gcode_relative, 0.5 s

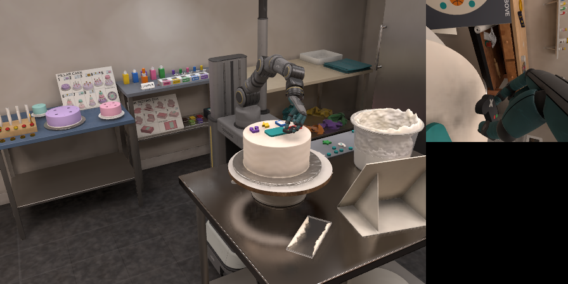R 655 -157 304, 2 -54 -84, 100 5 -1, 17, tips 12 19 104, 13 59 105, 5 37 55. Base. Camera 1787 -978 895, -83 37 -42, 43 90 -4

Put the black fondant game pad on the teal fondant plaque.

G91 G1 X4.7 Y-5.1 Z-21.9 A0.0 B0.0 C0.0 S1.6
M100 (thumb) -0.1 -2.6 0.0
M100 (index) 0.2 3.0 0.3
